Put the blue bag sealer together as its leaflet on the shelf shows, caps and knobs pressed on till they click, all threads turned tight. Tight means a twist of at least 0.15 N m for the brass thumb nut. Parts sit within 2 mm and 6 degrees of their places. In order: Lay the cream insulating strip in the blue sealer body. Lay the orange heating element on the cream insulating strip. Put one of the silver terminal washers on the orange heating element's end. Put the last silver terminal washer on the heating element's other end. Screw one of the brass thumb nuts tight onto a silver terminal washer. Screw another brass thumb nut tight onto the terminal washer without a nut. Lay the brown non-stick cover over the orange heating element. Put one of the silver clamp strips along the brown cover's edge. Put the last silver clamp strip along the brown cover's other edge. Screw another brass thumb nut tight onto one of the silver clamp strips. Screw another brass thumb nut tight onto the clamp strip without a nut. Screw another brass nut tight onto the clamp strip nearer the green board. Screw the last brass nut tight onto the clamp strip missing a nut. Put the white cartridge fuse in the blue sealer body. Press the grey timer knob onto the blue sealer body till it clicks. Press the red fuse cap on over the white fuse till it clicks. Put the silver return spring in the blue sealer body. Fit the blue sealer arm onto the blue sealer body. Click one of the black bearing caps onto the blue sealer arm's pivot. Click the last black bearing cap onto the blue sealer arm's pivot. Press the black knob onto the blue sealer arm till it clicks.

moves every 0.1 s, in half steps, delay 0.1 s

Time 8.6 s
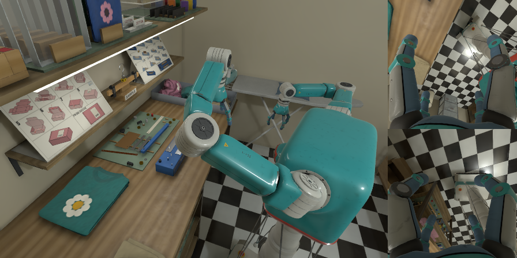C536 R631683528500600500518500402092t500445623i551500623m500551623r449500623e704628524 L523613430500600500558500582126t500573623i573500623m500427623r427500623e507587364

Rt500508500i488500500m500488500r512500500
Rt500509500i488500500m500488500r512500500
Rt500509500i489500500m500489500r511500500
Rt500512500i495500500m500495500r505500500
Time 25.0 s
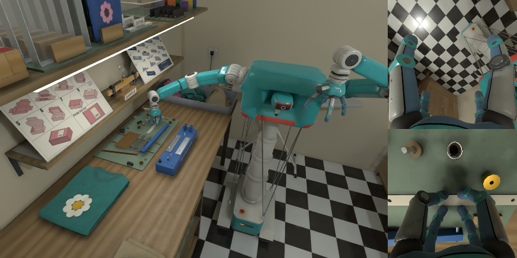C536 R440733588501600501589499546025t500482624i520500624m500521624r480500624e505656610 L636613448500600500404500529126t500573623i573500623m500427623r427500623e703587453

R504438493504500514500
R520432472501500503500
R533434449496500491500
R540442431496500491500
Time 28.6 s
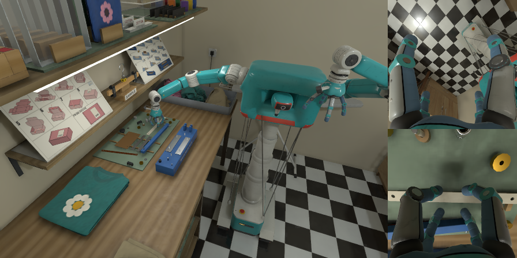C536 R443729583500600500592499538045t500471623i529500623m500529623r471500623e505654613 L636613448500600500404500529126t500573623i573500623m500427623r427500623e703587453

R500444500
R499456502
R499470502
R500484500
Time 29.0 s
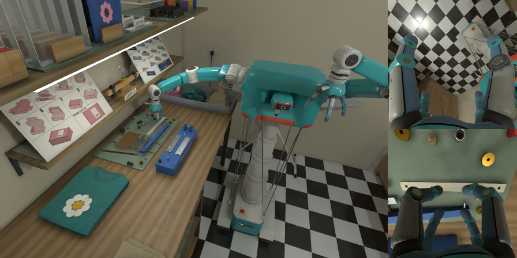C536 R443719583500600500592500538045t500471623i530500623m500529623r470500623e505649616 L636613448500600500404500529126t500573623i573500623m500427623r427500623e703587453

hold
hold
R503518504500502500500i499500500r501500500
R503538506
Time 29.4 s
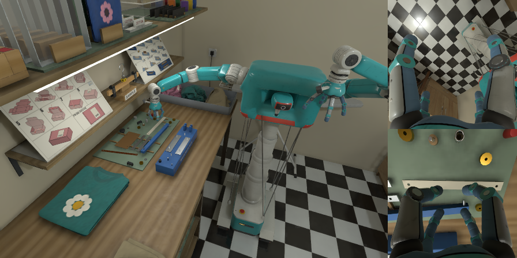C536 R443717583500600500592499538045t500471623i530500623m500529623r470500623e505647616 L636613448500600500404500529126t500573623i573500623m500427623r427500623e703587453

R502548505500502500500
R501550503500502500500
R502542501
R502526501
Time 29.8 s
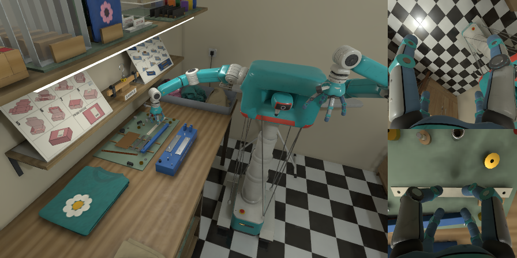C536 R443725583501600500593499537045t500471623i529500623m500529623r471500623e505653614 L636613448500600500404500529126t500573623i573500623m500427623r427500623e703587453

R499510502
hold
hold
hold
R500480500i501500500r499500500
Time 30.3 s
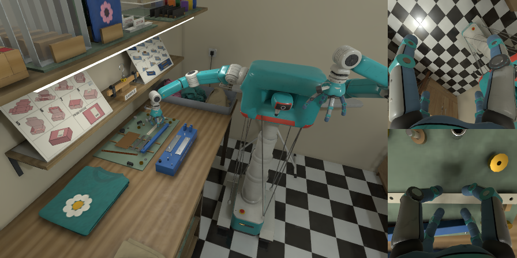C536 R443731584501600500593499536045t500471623i529500623m500529623r471500623e506655612 L636613448500600500404500529126t500573623i573500623m500427623r427500623e703587453

R500460500
R500446500
R500444500501500503500
R502456501e504482514
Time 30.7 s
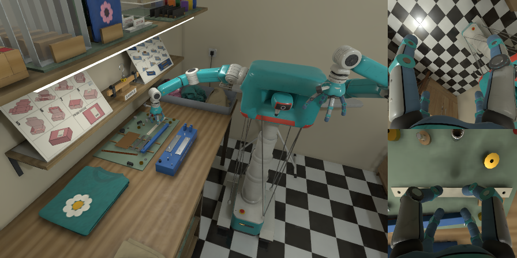C536 R443725583500600500593499536045t500471623i530500623m500529623r470500623e505650615 L636613448500600500404500529126t500573623i573500623m500427623r427500623e703587453

R500470500
R499484502
hold
hold
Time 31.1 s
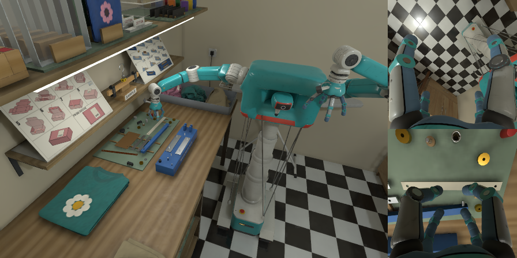C536 R443717584499600501593500536045t500471623i530500623m500529623r470500623e506647617 L636613448500600500404500529126t500573623i573500623m500427623r427500623e703587453

hold
R502518501498500499500i499500500r501500500
R503538499499500497500
R500550500499500497500
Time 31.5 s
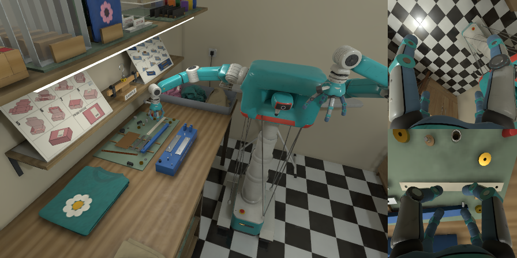C536 R443720584500600500593500536045t500471623i530500623m500529623r470500623e506648616 L636613448500600500404500529126t500573623i573500623m500427623r427500623e703587453

R500550500
R502540501
R502526501
R502512501
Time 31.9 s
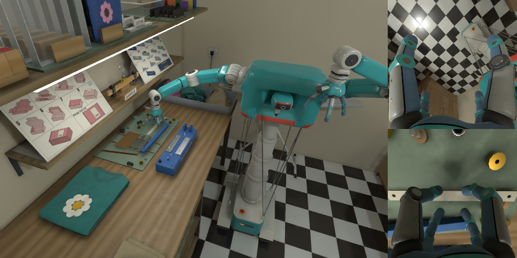C536 R443730583501600500593499537045t500471623i529500623m500529623r471500623e506654613 L636613448500600500404500529126t500573623i573500623m500427623r427500623e703587453

hold
hold
hold
R499498502
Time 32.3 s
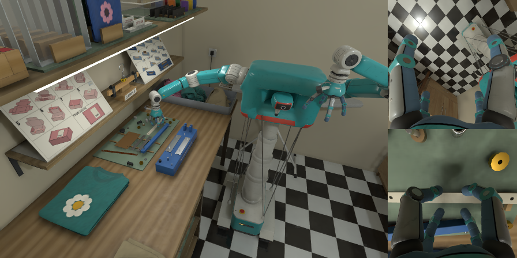C536 R443731583501600500593499537045t500471623i529500623m500529623r471500623e506655612 L636613448500600500404500529126t500573623i573500623m500427623r427500623e703587453

R496502503
R497506501
R500506500
R502506501
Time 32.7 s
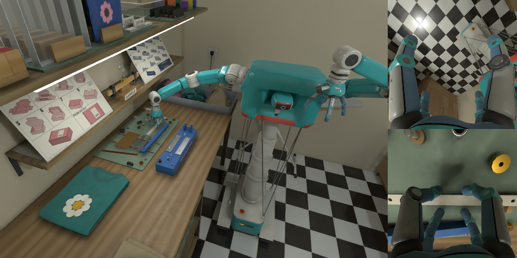C536 R443732583501600500593499537045t500471623i529500623m500529623r471500623e505655612 L636613448500600500404500529126t500573623i573500623m500427623r427500623e703587453

R501506503
R499506502
R500502500
R500498500
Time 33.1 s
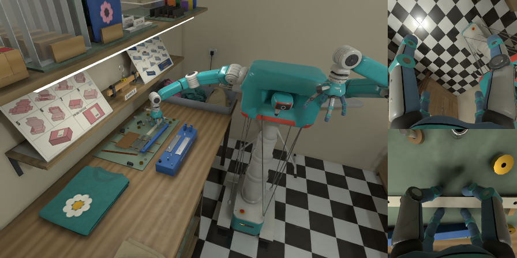C536 R443733584501600500593499537045t500471623i529500623m500529623r471500623e505656611 L636613448500600500404500529126t500573623i573500623m500427623r427500623e703587453

hold
hold
hold
hold
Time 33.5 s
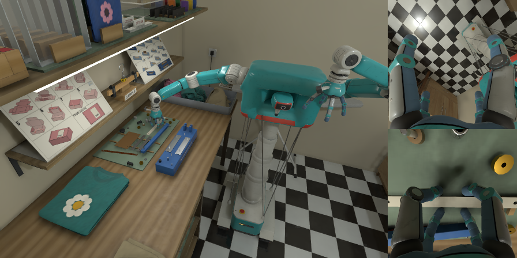C536 R443733584501600500593499537045t500471623i529500623m500529623r471500623e505656611 L636613448500600500404500529126t500573623i573500623m500427623r427500623e703587453

hold
Rt500505500i494500500m500495500r505500500
hold
Rt500506500m500495500r505500500
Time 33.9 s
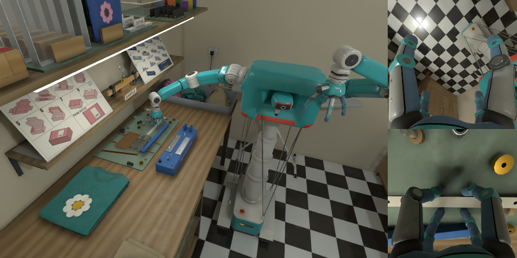C536 R443733584501600500593499537044t500472623i528500623m500529623r472500623e505656611 L636613448500600500404500529126t500573623i573500623m500427623r427500623e703587453

Rt500506500i494500500m500495500r505500500
Rt500506500i494500500m500495500r505500500
Rt500501500i499500500m500497500r501500500
Rt500505498i493500497m500494498r506500498
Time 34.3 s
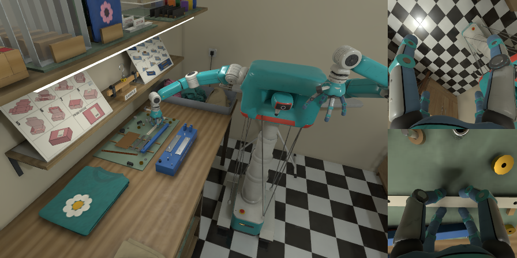C536 R442733583501600500593500537032t500478624i523500624m500524624r476500624e505656611 L636613448500600500404500529126t500573623i573500623m500427623r427500623e703587453

Rt500509495i487500493m500487494r513500494
Rt500513494i482500492m500483492r518500492
hold
Rt500510495i484500493r515500493
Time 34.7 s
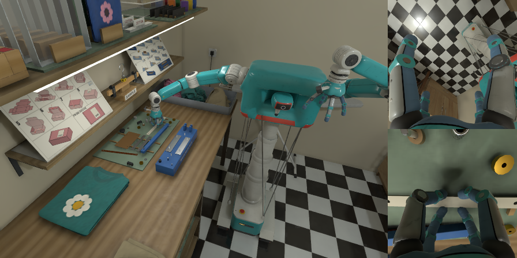C536 R442733583501600500593499537027t500480622i520500622m500521622r480500622e505656611 L636613448500600500404500529126t500573623i573500623m500427623r427500623e703587453

Ri487500494m500488495r512500495
Ri486500493r513500494
hold
hold
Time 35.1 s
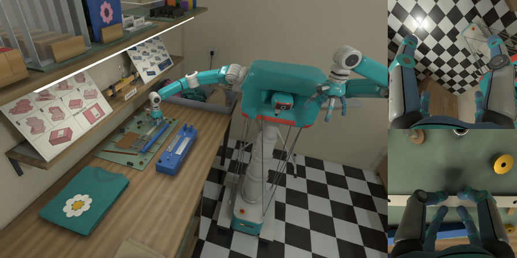C536 R442733583501600500593499537024t500482622i519500622m500519621r480500622e505656611 L636613448500600500404500529126t500573623i573500623m500427623r427500623e703587453

R501494503
R501482503
R501456498
R505434491
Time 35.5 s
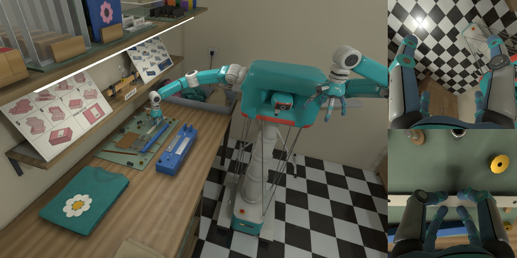C536 R442731584501600500593499537024t500482622i519500622m500519622r480500622e505655612 L636613448500600500404500529126t500573623i573500623m500427623r427500623e703587453

R519428469
R534436446
R542442432
R547446428
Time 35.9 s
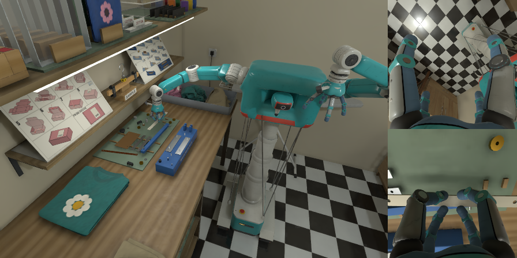C536 R448716575501600500593499537024t500482622i519500622m500519622r480500622e505647616 L636613448500600500404500529126t500573623i573500623m500427623r427500623e703587453

R548448426e495488497
R548452426498500499500
R550464422
R552478419498498499500
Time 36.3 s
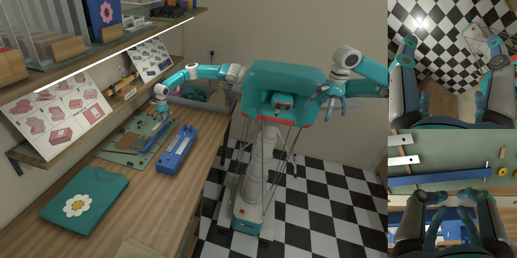C536 R459706559501600500593499537024t500482622i519500622m500519622r480500622e504643616 L636613448500600500404500529126t500573623i573500623m500427623r427500623e703587453

R553490417498496499500
R555496416500494500500
R555498416500494500500
R555498416498494499500
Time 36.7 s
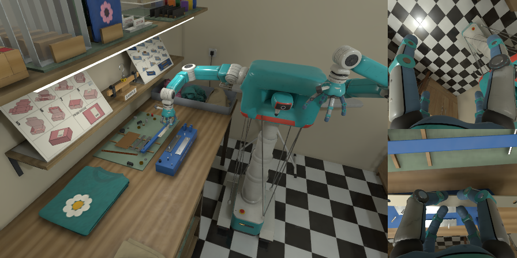C536 R471704541500600501592499540024t500482622i519500622m500519622r480500622e499643609 L636613448500600500404500529126t500573623i573500623m500427623r427500623e703587453

R555498416498494499500
R553498420498496499500
R545508431498496499500
R536518447
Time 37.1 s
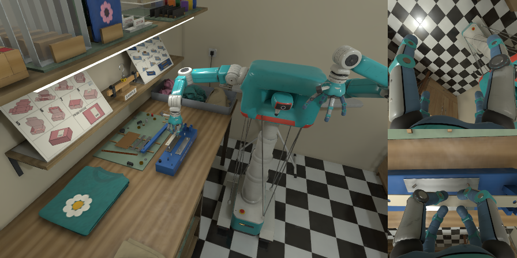C536 R481704525501600500590499543024t500482622i519500622m500519622r480500622e493644596 L636613448500600500404500529126t500573623i573500623m500427623r427500623e703587453

R523522467501498498500
R511518483
R506510494
R503502499
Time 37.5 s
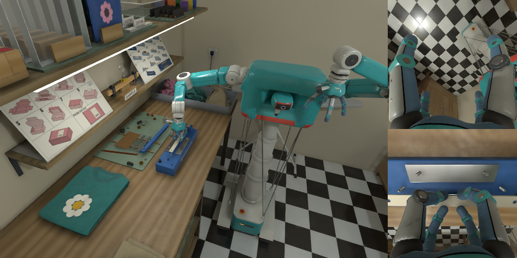C536 R487709516501600501590498544024t500482622i519500622m500519622r480500622e492649588 L636613448500600500404500529126t500573623i573500623m500427623r427500623e703587453

hold
hold
R497508505497498505500
R495518509497498510500
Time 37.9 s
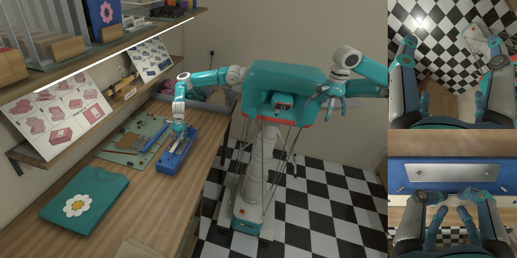C536 R487710516501600500590499544024t500482622i519500622m500519622r480500622e492650588 L636613448500600500404500529126t500573623i573500623m500427623r427500623e703587453

R498518508
R500514504501500503500
R499508502
hold
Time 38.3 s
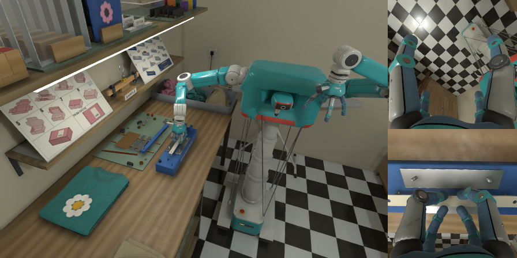C536 R486714517496600500589503545024t500482622i519500622m500519622r480500622e493651590 L636613448500600500404500529126t500573623i573500623m500427623r427500623e703587453

hold
hold
R502498501
R504502502499502502500
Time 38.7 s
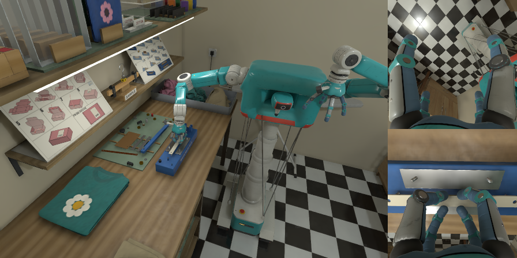C536 R486714517496600500589503545024t500482622i519500622m500519622r480500622e493651589 L636613448500600500404500529126t500573623i573500623m500427623r427500623e703587453

R503506504
R501508503
R499508502
R500506500
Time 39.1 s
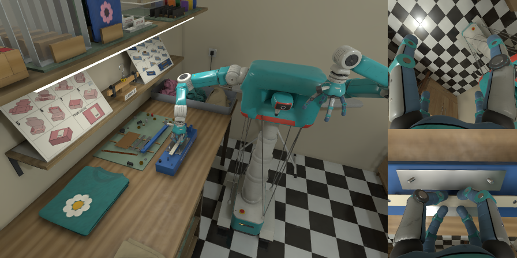C536 R486716518496600500590504544024t500482622i519500622m500519622r480500622e493652590 L636613448500600500404500529126t500573623i573500623m500427623r427500623e703587453

R502506501
R502508501
R501508503
R499508502
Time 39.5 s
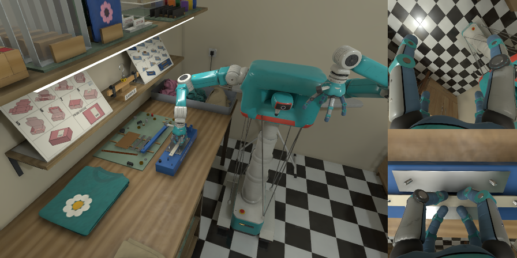C536 R487718517496600499590504544024t500482622i519500622m500519622r480500622e494653590 L636613448500600500404500529126t500573623i573500623m500427623r427500623e703587453

R500498500
hold
R499498502
hold
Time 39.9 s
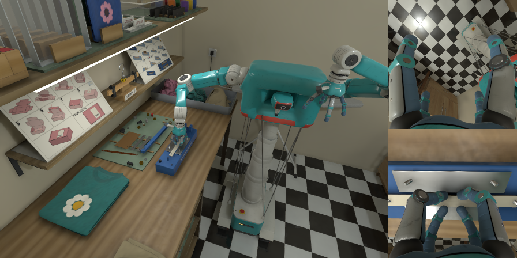C536 R486718517496600499590504544024t500482622i519500622m500519621r480500622e494653589 L636613448500600500404500529126t500573623i573500623m500427623r427500623e703587453

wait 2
Rm500487494
Rt500505498i489500495m500491496r510500496
Rt500498500i499500499m500499500r501500499
Rt500492501i507500500m500507501r493500501
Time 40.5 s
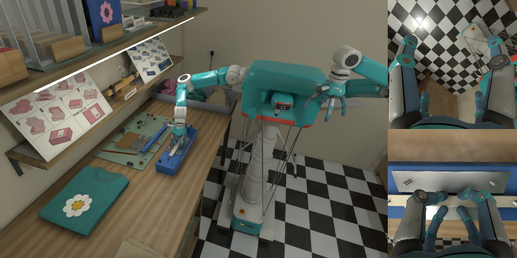C536 R486718518496600499590504544024t500482622i519500622m500519621r480500622e494653590 L636613448500600500404500529126t500573623i573500623m500427623r427500623e703587453

Rt500491502i508500501m500508502r492500502
Rt500491502i509500501m500509502r491500502
Rt500496501i505500501m500509502r493500501
Rt500499500i502500500r494500501
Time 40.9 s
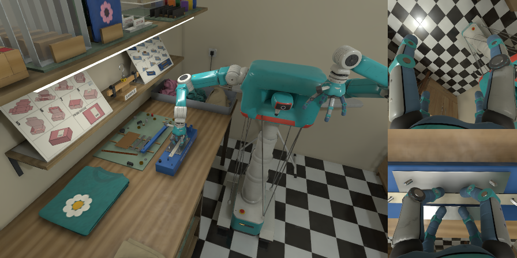C536 R486718518496600499590504544038t500473623i526500623m500524622r475500623e494653590 L636613448500600500404500529126t500573623i573500623m500427623r427500623e703587453

Rm500507502r495500501
Ri499500500
Rr497500500
Rm500506501r498500500
hold
Rt500499500i502500500m500507501
R502496501m500507502r501500500
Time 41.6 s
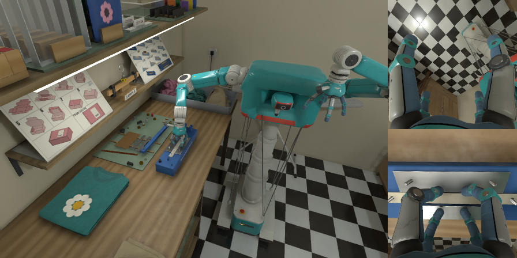C536 R486718517496600499590504544043t500472623i528500623m500528623r469500623e494653590 L636613448500600500404500529126t500573623i573500623m500427623r427500623e703587453

R502488501
R502478501
R499472502t500503500i497500500m500496499r503500500
R480468503500510500500t500505500i495500500m500492499r505500500
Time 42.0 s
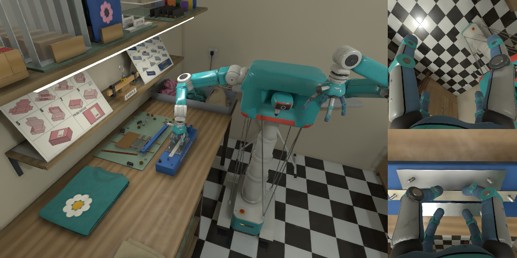C536 R486715518496600500590504544050t500471623i529500623m500534625r470500623e493652590 L636613448500600500404500529126t500573623i573500623m500427623r427500623e703587453

R455468503500524500500m500492499r505500500
R437478502498546499500m500493499
R426490502497568496500t500505499i494500498m500493498r506500498
R424498506497580496500t500500499i499500500m500497500r501500500
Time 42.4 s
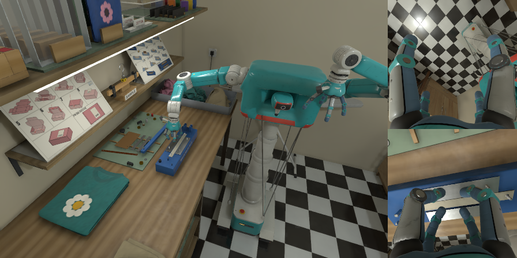C536 R476710518496600500598504519036t500476623i525500623m500526623r475500623e492649589 L636613448500600500404500529126t500573623i573500623m500427623r427500623e703587453

R424498506499582497500t500499500
R425498504499580497500
R427498503499578497500
R435500505501568498500
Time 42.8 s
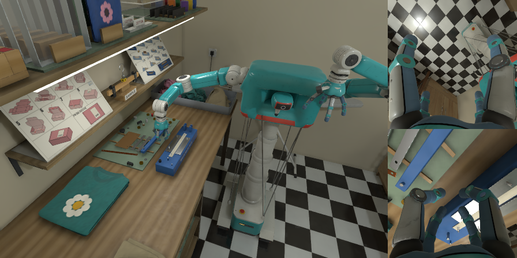C536 R459709518500600500591500459034t500476623i524500623m500524623r476500623e492652584 L636613448500600500404500529126t500573623i573500623m500427623r427500623e703587453

R447500505500558500500
R461498504500542500500
R474496502500526500500
R488496500500514500500
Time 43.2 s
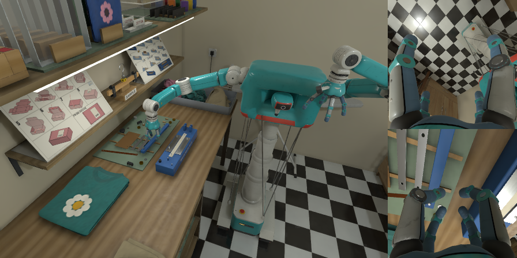C536 R448710519501600500568500427034t500476623i524500623m500524623r476500623e491653578 L636613448500600500404500529126t500573623i573500623m500427623r427500623e703587453

R497498501
hold
hold
hold
B506500497
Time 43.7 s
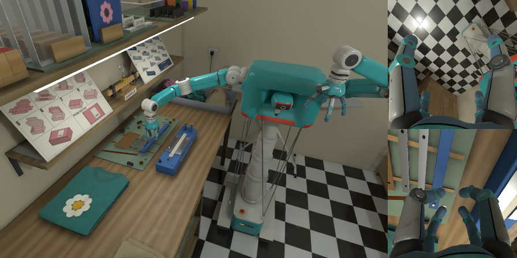C536 R447710519501600500565500424034t500476623i524500623m500524623r476500623e491653577 L636613448500600500404500529126t500573623i573500623m500427623r427500623e703587453

B518500490
B531499479
R497502494 B543499470
R496502498 B552499466
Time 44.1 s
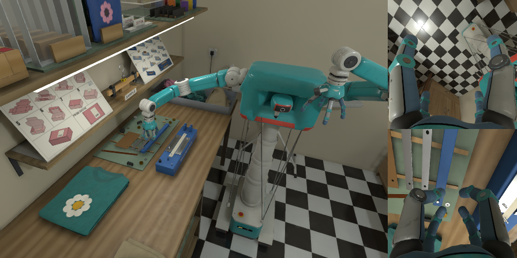C536 R443709516501600500563500422034t500476623i524500623m500524623r476500623e489653573 L629613439500600500405500532126t500573623i573500623m500427623r427500623e698587444

B557498462
L500498500 B558497464
B555496470
B548496477
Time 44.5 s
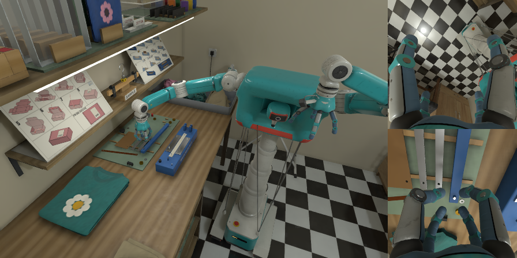C536 R434709515501600500554500416034t500476623i524500623m500524623r476500623e485653566 L611613419500600500409500542126t500573623i573500623m500427623r427500623e679587415

B537495488
R504494502 L507494508 B523494500
B511493513
B511493519
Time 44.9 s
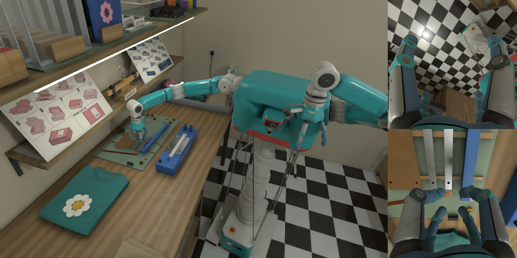C536 R427710514501600500547500412034t500476623i524500623m500524623r476500623e483653563 L596614404501600500413500549126t500573623i573500623m500427623r427500623e663587395

B521494518
B534495526
R492504489 B546496539
R497500489e501508494 B554498548
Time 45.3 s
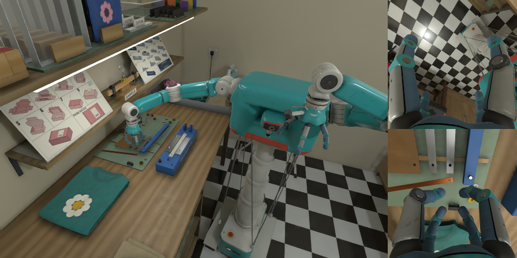C536 R423709505501600500549499413034t500476623i524500623m500524623r476500623e477653552 L594613398500600499412500548126t500573623i573500623m500427623r427500623e660587388

L504498497 B557499552
B557501547
B554503540
B547504533
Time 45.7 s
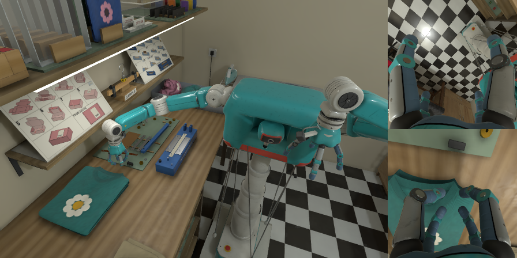C536 R411710459501600500558500419034t500476623i524500623m500524623r476500623e462654516 L592613371500600500407500537126t500573623i573500623m500427623r427500623e660587371

B535504522
L502496508 B521505509
R503494515
R502494513
